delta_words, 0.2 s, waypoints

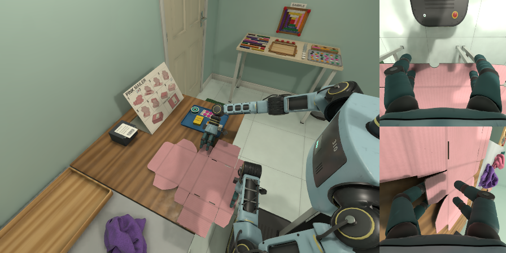R 94 838 637, -33 68 -66, -31 -74 -60, 41, tips 19 -28 131, 19 29 131, -19 29 131, -19 -29 131. L 242 859 369, 0 100 0, -45 0 -89, 112, tips 18 66 131, 19 -66 131, -19 -66 131, -19 65 131. Base. Camera 1636, 0 72 69, 100 0 0

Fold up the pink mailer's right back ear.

R right 0 close 1t500500499i500500500m500500500 L left 27 up 31 away 12 tipaway 0t500499500i500500500m500500500r500501501 B500500500
